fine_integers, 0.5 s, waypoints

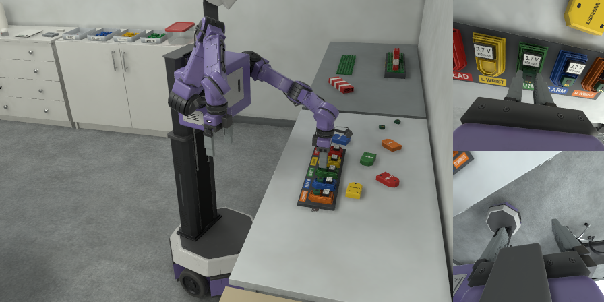R 372 -445 1069, 0 0 -100, 0 -100 0, 94. L 571 -26 844, 0 0 -100, 27 -96 0, 25. Base. Camera 1151 -1522 1778, -50 72 -48, 83 55 -5
37206,-44497,106903,31412,17,5,9400,57137,-2604,84362,31121,4207,15,2484,0,0,0

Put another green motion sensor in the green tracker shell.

37187,-44484,106913,31413,16,9,9400,57088,-2626,83440,31126,4188,25,0,-2,1,-3
